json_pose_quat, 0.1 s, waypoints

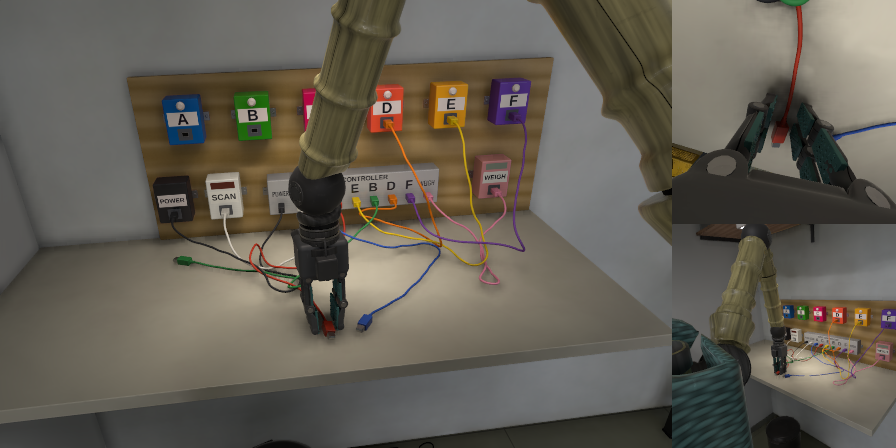R 456 -632 20, -2 6 -100, -95 -31 0, 30. Base. Camera 386 39 527, 6 -89 -44, -100 -6 -3
{"arm": {"position": [0.456, -0.632, 0.020], "rotation": [0.018, -0.808, 0.589, 0.025], "gripper": 0.030}, "base": [0.000, 0.000, 0.000]}

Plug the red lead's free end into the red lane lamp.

{"arm": {"position": [0.456, -0.632, 0.019], "gripper": 0.000}, "base": [0.000, 0.000, -0.001]}
